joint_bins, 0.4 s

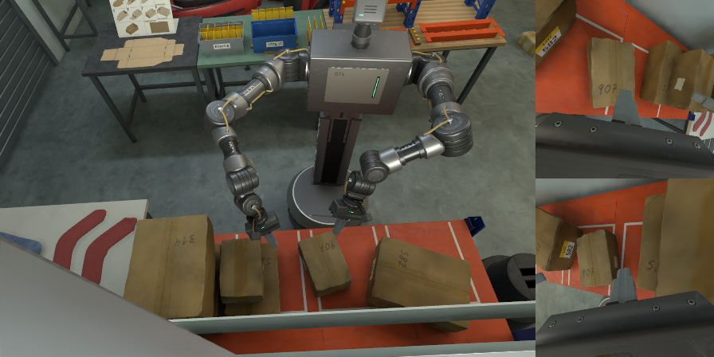R joints 96 36 -108 73 -47 16 -70, 697 -254 249, 30 40 -86, 44 -86 -25, 0. L joints 103 3 -116 89 -46 -14 10, 626 -36 248, 47 -28 -84, 15 -91 39, 0. Torso joints 830. Base. Camera 1101 -164 1318, -53 -11 -84, -12 99 -6

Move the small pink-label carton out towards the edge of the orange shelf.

104 92 124 97 144 120 123 0 109 133 109 123 138 107 127 0 128 128 128 128
